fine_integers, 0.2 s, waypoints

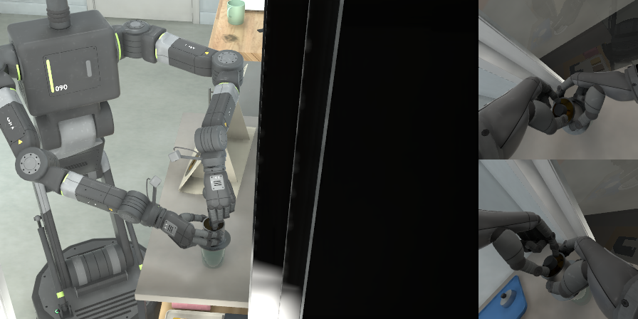R 621 203 131, 6 94 -34, 100 -7 0, 52, tips 15 13 124, 24 80 126, 7 82 126, -10 43 56, -22 42 51. L 622 203 159, -2 1 -100, -97 24 2, 15, tips 16 -26 124, 16 -67 125, 7 -45 70, -10 -42 62, -22 -40 56. Base. Camera 1769 -350 1311, -70 38 -60, 46 89 3
62066,20260,13054,-15190,-14219,-10666,5248,1547,1347,12439,2426,8037,12567,707,8154,12580,-1001,4287,5572,-2197,4198,5066,62173,20254,15912,19323,-24623,-271,1472,1590,-2625,12383,1551,-6711,12491,672,-4483,6967,-975,-4212,6196,-2172,-4018,5643,0,0,0

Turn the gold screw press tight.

62075,20258,13066,-15192,-14221,-10674,3779,1818,4556,11735,2251,6323,12222,674,6460,12206,-1031,4227,5582,-2144,4155,5100,62169,20260,15918,19323,-24623,-271,0,1711,-4346,11974,1720,-4964,12077,669,-4483,6978,-976,-4209,6202,-2135,-4023,5607,-2,3,-3
